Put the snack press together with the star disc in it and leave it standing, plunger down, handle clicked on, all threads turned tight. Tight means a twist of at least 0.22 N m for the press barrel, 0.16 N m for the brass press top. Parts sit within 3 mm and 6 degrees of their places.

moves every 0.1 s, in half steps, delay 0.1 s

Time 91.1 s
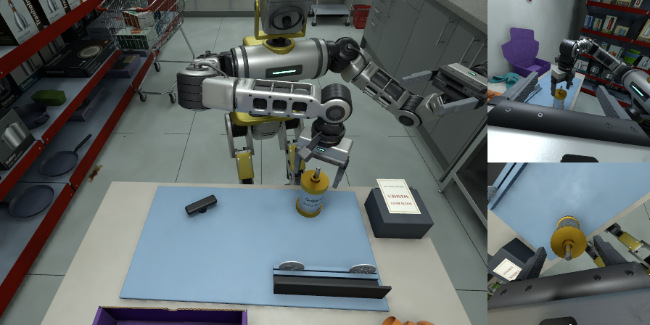C545 R542631368499600500414499551089e474579390 L594587383403507475475503597110e638639441

R452462498483522527500
R428494500479526531482
R410524503479524527500
R402546505481520521494
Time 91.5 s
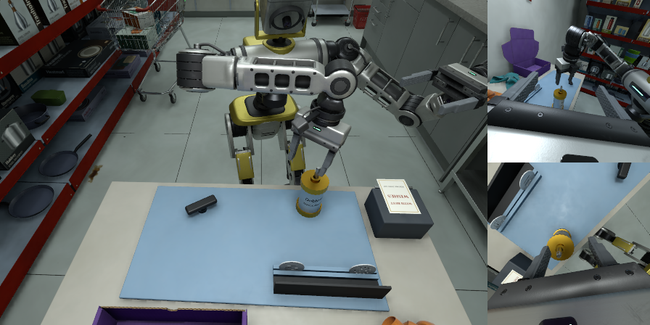C545 R530625368478597488425491565071e470573393 L594587383403507475475503597110e638639441

R400556505485516518500
R400558505485514516496
R400558507485514516500
R398558507485514516497
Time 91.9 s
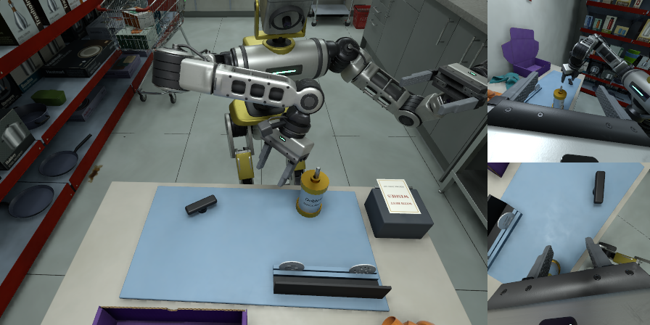C545 R508637370464591480435490575061e456575393 L594587383403507475475503597110e638639441

R398554507483516517500e446510510
R398552507479516517500e454510512
R400546505475516519500
R406540505475516519500
